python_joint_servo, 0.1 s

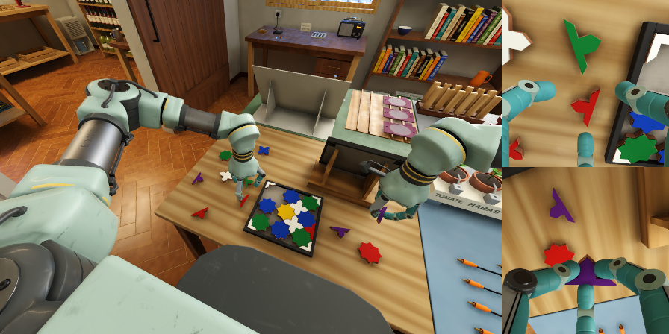R joints 108 35 -121 107 -104 80 -90, 481 -185 132, 0 0 -100, 68 -73 1, 18, tips 0 -15 147, 15 10 147, -14 9 146. L joints 91 42 -110 108 -120 85 -10, 468 211 55, 0 0 -100, 62 -79 0, 67, tips 0 41 146, 36 -21 146, -36 -21 146. Torso joints 367. Base. Head 23 47. Camera 99 31 600, 62 26 -74, 39 -92 0
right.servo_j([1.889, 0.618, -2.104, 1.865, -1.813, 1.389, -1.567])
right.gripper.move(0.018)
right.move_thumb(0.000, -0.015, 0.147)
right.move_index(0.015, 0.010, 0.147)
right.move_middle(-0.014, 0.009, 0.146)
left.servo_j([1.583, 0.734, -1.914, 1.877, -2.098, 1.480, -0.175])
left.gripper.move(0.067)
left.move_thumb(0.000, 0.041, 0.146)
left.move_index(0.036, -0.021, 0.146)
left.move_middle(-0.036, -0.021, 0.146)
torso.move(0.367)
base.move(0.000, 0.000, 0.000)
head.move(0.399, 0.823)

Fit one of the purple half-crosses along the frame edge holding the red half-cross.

right.servo_j([1.790, 0.460, -2.076, 1.865, -1.864, 1.325, -1.517])
right.gripper.move(0.003)
right.move_thumb(0.000, -0.008, 0.143)
right.move_index(0.006, 0.002, 0.142)
right.move_middle(-0.008, 0.006, 0.143)
left.servo_j([1.586, 0.766, -1.912, 1.627, -2.011, 1.465, -0.377])
left.move_middle(-0.036, -0.021, 0.147)
